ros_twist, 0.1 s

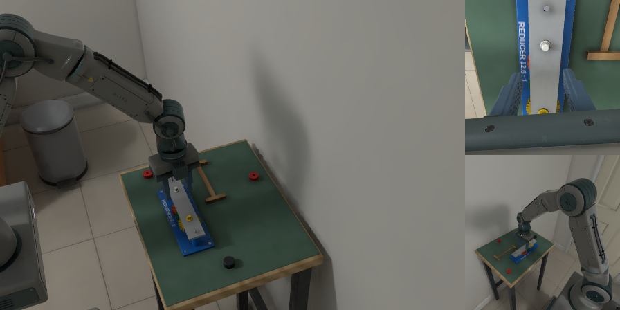R 529 -25 83, 1 0 -100, 99 11 1, 47. Base. Camera 333 -948 1014, 26 70 -66, 93 -37 -2

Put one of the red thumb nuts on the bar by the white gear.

twist: {linear: {x: -0.049, y: 0.200, z: 0.008}, angular: {x: 0.01, y: -0.02, z: 1.36}}
gripper: {position: 0.044}
cmd_vel: {linear: {x: 0.000, y: 0.000}, angular: {z: 0.00}}
